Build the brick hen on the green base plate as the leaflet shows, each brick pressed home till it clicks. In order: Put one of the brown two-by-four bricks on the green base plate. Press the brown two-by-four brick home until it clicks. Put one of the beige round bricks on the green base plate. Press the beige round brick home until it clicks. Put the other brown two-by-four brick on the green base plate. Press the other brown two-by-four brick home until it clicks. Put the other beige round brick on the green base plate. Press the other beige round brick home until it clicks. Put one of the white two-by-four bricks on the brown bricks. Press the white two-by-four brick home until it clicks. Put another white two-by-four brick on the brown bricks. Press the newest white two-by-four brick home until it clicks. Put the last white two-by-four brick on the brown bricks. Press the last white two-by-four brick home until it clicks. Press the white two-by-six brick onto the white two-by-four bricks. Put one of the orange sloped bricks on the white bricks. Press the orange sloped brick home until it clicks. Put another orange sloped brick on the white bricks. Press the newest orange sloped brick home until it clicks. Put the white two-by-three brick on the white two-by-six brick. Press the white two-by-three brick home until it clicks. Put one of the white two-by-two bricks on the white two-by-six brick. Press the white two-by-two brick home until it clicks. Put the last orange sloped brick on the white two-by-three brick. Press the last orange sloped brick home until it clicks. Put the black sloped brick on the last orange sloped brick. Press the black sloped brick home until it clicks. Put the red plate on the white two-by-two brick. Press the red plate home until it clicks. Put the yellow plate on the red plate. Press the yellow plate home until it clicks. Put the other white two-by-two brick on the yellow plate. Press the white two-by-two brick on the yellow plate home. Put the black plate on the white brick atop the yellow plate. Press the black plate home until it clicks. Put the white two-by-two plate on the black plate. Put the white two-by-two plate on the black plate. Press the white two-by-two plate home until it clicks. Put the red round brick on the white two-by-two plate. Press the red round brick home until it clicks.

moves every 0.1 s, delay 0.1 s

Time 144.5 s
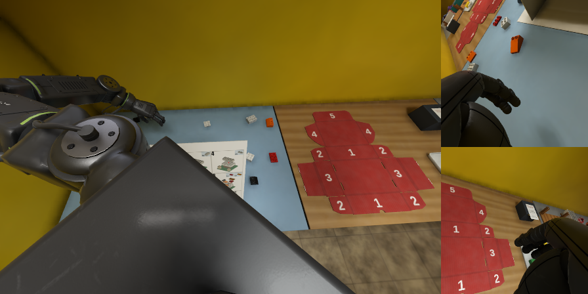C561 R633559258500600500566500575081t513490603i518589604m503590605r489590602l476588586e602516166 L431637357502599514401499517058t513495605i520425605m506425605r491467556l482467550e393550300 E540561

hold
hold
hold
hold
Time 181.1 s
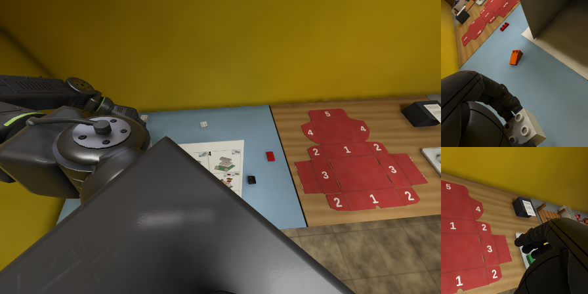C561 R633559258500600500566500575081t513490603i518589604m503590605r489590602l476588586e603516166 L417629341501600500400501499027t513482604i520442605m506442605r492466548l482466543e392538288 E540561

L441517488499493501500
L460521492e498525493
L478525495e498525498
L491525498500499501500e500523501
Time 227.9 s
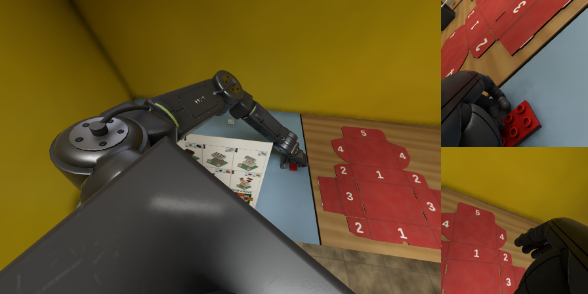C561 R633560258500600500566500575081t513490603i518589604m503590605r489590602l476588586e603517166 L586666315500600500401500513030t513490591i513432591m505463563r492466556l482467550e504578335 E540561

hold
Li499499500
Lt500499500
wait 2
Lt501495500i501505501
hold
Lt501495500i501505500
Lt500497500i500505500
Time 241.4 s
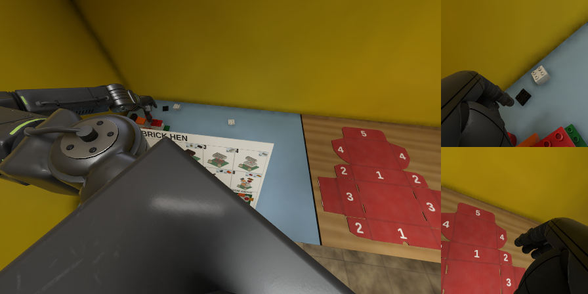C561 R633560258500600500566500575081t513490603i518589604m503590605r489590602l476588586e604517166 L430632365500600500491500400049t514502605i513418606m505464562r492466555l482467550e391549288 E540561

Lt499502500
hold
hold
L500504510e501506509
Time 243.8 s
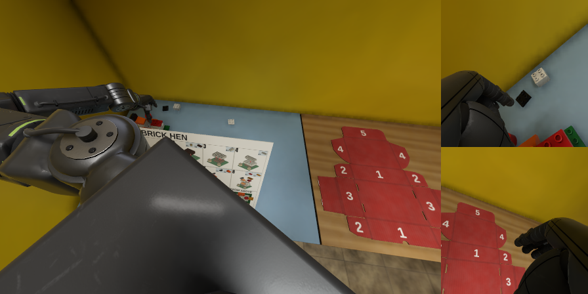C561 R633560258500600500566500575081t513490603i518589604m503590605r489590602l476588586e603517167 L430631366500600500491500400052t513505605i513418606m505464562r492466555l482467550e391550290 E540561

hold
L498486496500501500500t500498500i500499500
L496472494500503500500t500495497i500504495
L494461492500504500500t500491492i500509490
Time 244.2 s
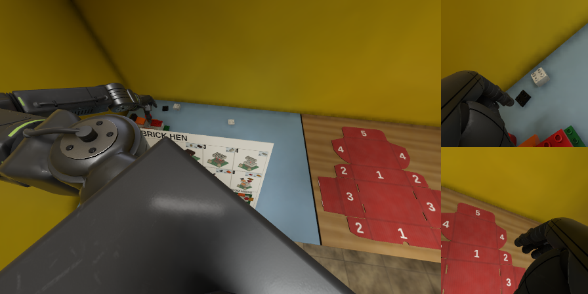C561 R633560258500600500566500575081t513490603i518589604m503590605r489590602l476588586e604517166 L430630365500600500491500400051t513504605i513418606m505464562r492466555l482467550e391548287 E540561

L494458492500505500500t500489487i500509487
L496468494t500490490i500507492
Lt499497499i500502500m500500499l501500499
Lt499501499i500501498m500500501l501500500
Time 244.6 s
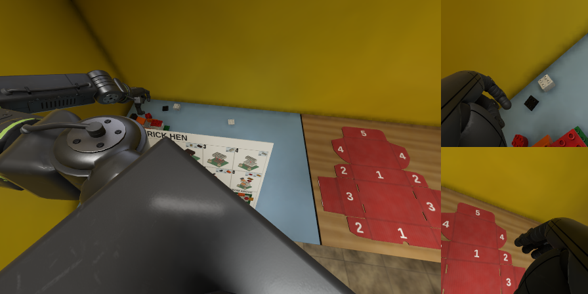C561 R633560258500600500566500575081t513490603i518589604m503590605r489590602l476588586e604517166 L429619364500600500487500401033t513492594i513429594m505464562r492466555l482467550e391540284 E540561

Lt500500498i500499499
Lt500497499i500502499m500500499r500500499l500500499
Lt500496500i500504500m500500497r500500497l500500498
Lt500499499i500499500m500499500r500500501l500500501
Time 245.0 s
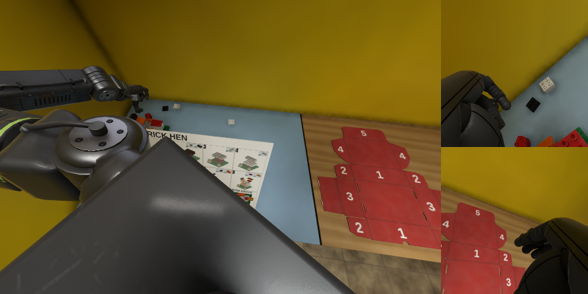C561 R633560258500600500566500575081t513490603i518589604m503590605r489590602l476588586e604517166 L429617363500600500486500401031t513490593i513431594m505464562r492466555l482467549e391539283 E540561

Lt500499498i500501499m500500501r500500501l500500501 B496497505
Lt500498498i500502499m500500498r500499498l500499499 B487489518
Lr500500497l501500498 B475480534
Lt500503500i500499499m500501500r500501500l501500500 B465471547
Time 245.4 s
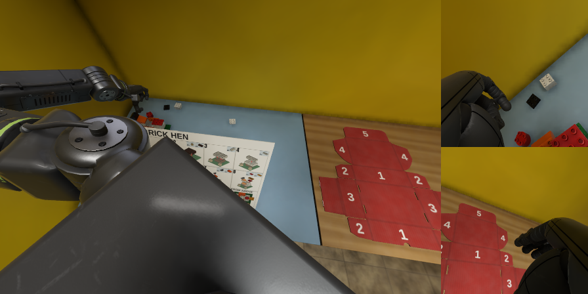C562 R633560258500600499566501575081t513490603i518589604m503590605r489590602l476588586e603517164 L428618363500600499486499401028t513488592i513432593m505463561r492466554l482467549e391538281 E540561

Lt500502499i500498498m500500503r500501502l500500501 B458465556
B455461561
Lr500500501l500500501 B455462562
Lr500500501 B459465557
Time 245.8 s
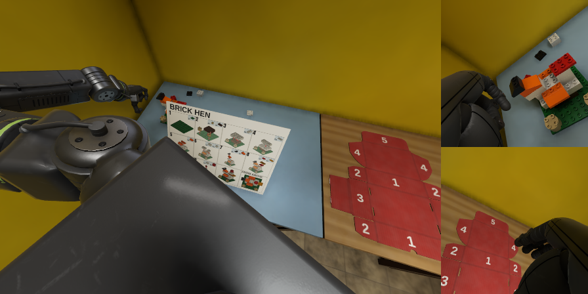C561 R633559258500600500566500575081t513490603i518589604m503590605r489590602l476588586e606517166 L429617363500600500486500401030t513490591i513432591m505463562r492467554l482467549e391539278 E540561

B466471547
B476479534
B487489518
hold
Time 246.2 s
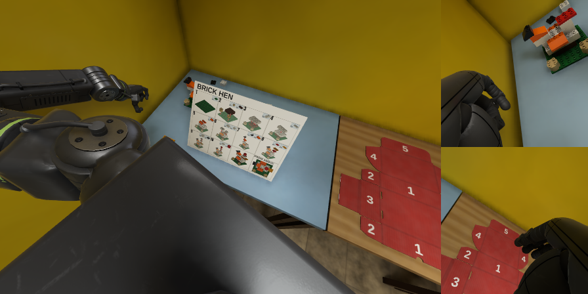C561 R633560259500600500566500575081t513490603i518589604m503590605r489590602l476588586e604517168 L429617364500600500486500401030t513489591i513432591m505463562r492467555l482467550e391539285 E540561

hold
hold
hold
hold
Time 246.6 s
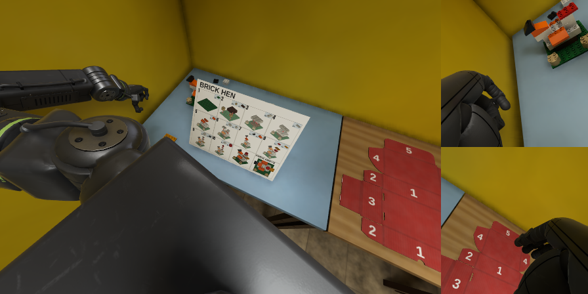C561 R633560258500600500566500575081t513490603i518589604m503590605r489590602l476588586e603517165 L428618363500600500486500401030t513489591i513432591m505463562r492467555l482467550e391539282 E540561

hold
hold
hold
hold
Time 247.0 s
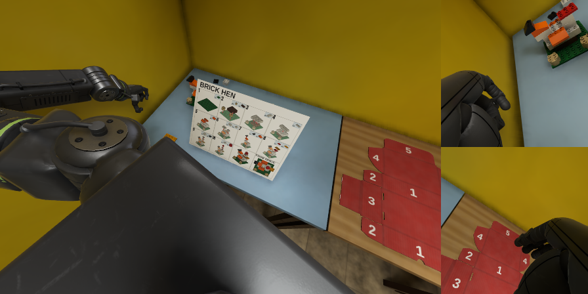C561 R633560258500600500566500575081t513490603i518589604m503590605r489590602l476588586e604517167 L428617364500600500486500401030t513489591i513432591m505463562r492467555l482467550e391539284 E540561

hold
hold
hold
L500500499
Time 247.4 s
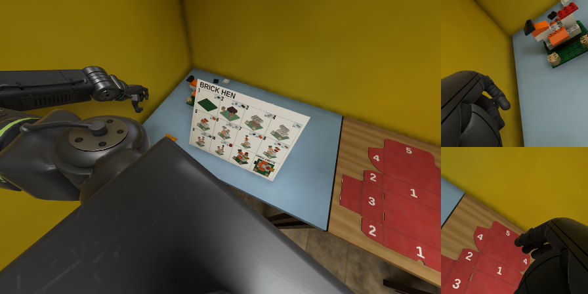C561 R633560258500600500566500575081t513490603i518589604m503590605r489590602l476588586e604517166 L428617363500600500486500401030t513489591i513432591m505463562r492467555l482467550e391539283 E540561

R500505499e500505500 L500504499e500505500
R500512499e500513500 L500512500e500513500
R500522499e500522500 L500522499e500522500
R500530499e501528500 L500530499e500529501
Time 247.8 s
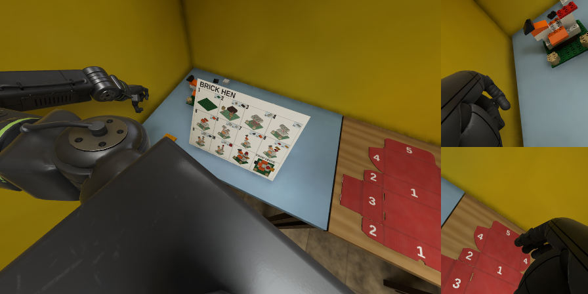C561 R633560258500600500566500575081t513490603i518589604m503590605r489590602l476588586e604517166 L429618363500600500486500401030t513489591i513432591m505463562r492467555l482467550e391539283 E540561

R500533499e501530500 L500533499e500531502
R500533499e501530500 L500533499e500531502
R500529499e500529500 L500529500e500529501
R499528499e500529500 L500528500e500529500
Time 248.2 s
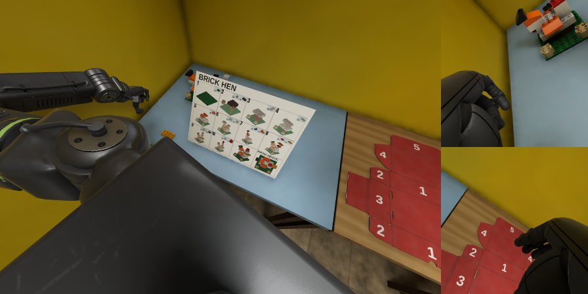C561 R633561258500600500566500575081t513490603i518589604m503590605r489590602l476588586e604519166 L429619363500600500486500401030t513489591i513432591m505463562r492467555l482467550e391541284 E540561

R499528499e500528500 L499527499e500528500
R499526499e500527500 L499526499e500527499
R500521499e499525501 L499520499e500523498
L500512499
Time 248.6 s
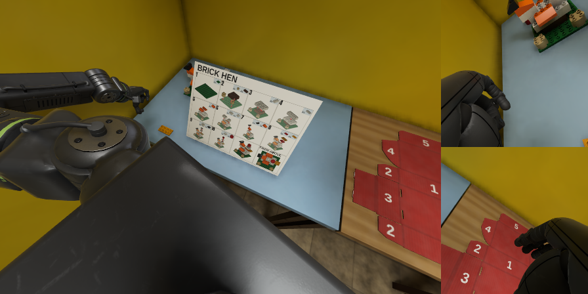C561 R633561258500600500566500575081t513490603i518589604m503590605r489590602l476588586e604518166 L428619363500600500486500401030t513489591i513432591m505463562r492467555l482467550e391540284 E540561

hold
hold
hold
L502503498500502500500
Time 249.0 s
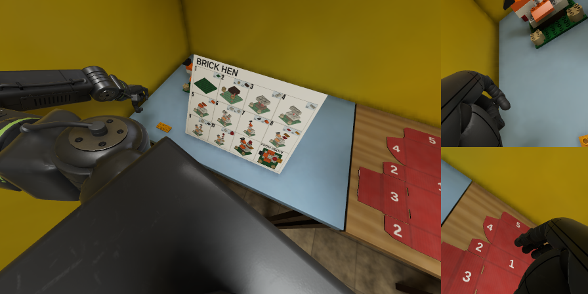C561 R633560258500600500566500575081t513490603i518589604m503590605r489590602l476588586e604517166 L428617363500600500486500401030t513489591i513432591m505463562r492467555l482467550e391539283 E540561

L515518488500512500500
L529533478500524500500
L537541472500530500500
L535539473500528499500
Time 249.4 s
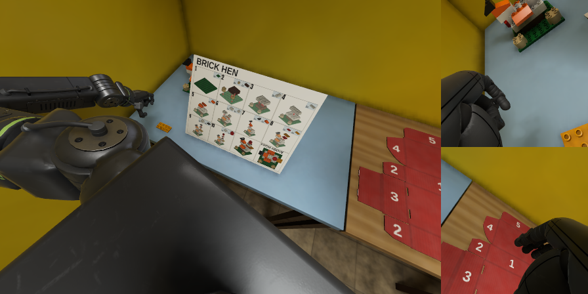C561 R633560258500600500566500575081t513490603i518589604m503590605r489590602l476588586e604517166 L435625359499600500468500405030t513489591i513432591m505463562r492467555l482467550e391540286 E540561

L524527480500520499500
L513514489
hold
hold
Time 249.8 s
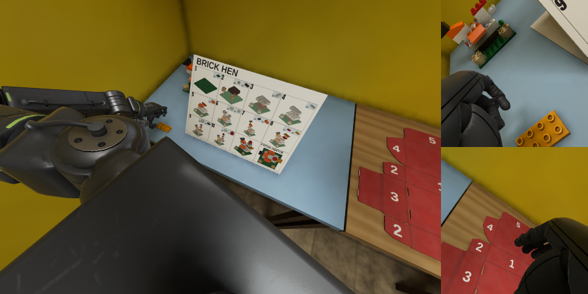C561 R633560258500600500566500575081t513490603i518589604m503590605r489590602l476588586e604517166 L441632354500600500452500412030t513489591i513432591m505463562r492467555l482467550e392542289 E540561

hold
L500500499
L500502499
L500510499
L500520499
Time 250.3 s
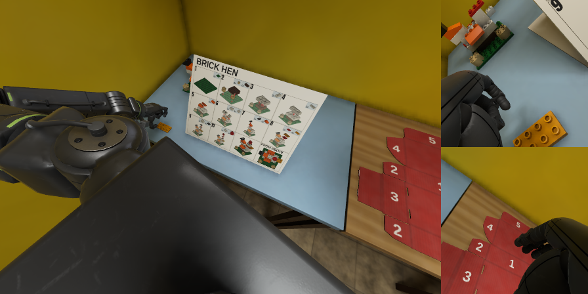C561 R633560258500600500566500575081t513490603i518589604m503590605r489590602l476588586e604517166 L441633354500600500452500412030t513489591i513432591m505463562r492467555l482467550e392543289 E540561

L500526500
L500528500
L500523500
L500516499
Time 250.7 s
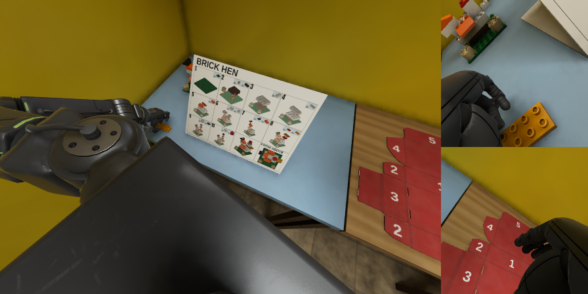C561 R633560258500600500566500575081t513490603i518589604m503590605r489590602l476588586e604517166 L441641354500600500452500412030t513489591i513432591m505463562r492467555l482467550e391550290 E540561

L500509499
hold
hold
hold
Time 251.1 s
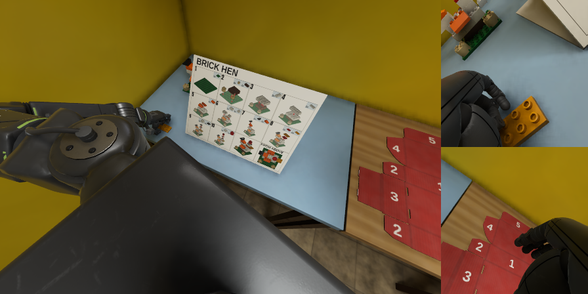C561 R633560258500600500566500575081t513490603i518589604m503590605r489590602l476588586e604517167 L441643354500600500452500412029t512489590i513431591m505463562r492467555l482467550e391551291 E540561

hold
Lt501495500i500505500
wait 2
Li500505501
Lt501497500
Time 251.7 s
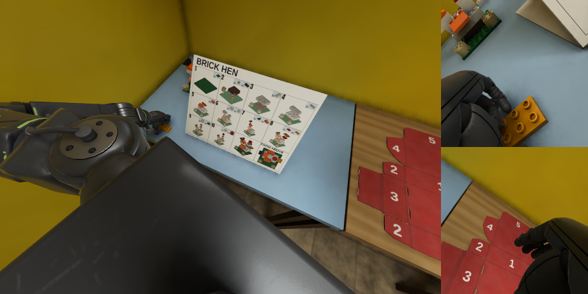C561 R633560258500600500566500575081t513490603i518589604m503590605r489590602l476588586e604517166 L441643354500600500452500412024t513486590i513435591m505463562r492467555l482467550e392552291 E540561

Li501505501
Li501505500
Lt501498500
Lt500499500
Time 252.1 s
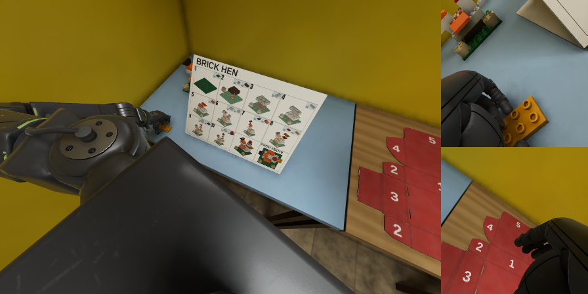C561 R633560258500600500566500575081t513490603i518589604m503590605r489590602l476588586e603517166 L441643354500600500452500412019t514483590i514440591m505463562r492467555l482467550e391552291 E540561

Lm500500499
Lt500497499i500504499m500500497r500500498l500500498
hold
Lt500496499i500505499m500500497r500500497
Lm500500497l501500498
hold
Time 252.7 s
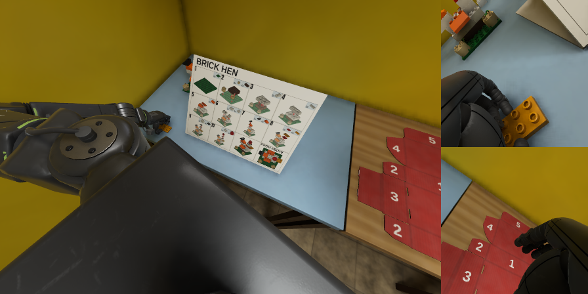C561 R633560258500600500566500575081t513490603i518589604m503590605r489590602l476588586e604517166 L441643354500600500452500412017t514481590i514441591m505463559r492467553l482467548e391552291 E540561

Lm500500497r500500498l501499498
hold
hold
L499497500m500499498r500499498l500500498
L499493500
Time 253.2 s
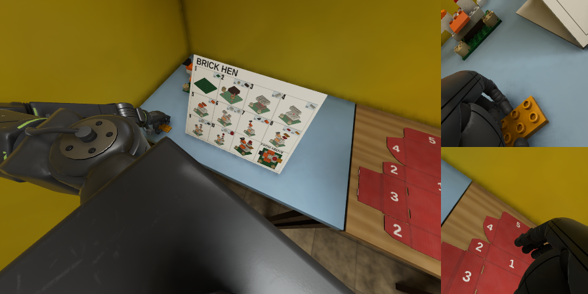C561 R633560258500600500566500575081t513490603i518589604m503590605r489590602l476588586e604517166 L441643354500600500452500412017t514481590i514441591m505463555r492466550l483466545e391552291 E540561

L499489500
L500487499
L500483499
L500482499r500499499l500499500
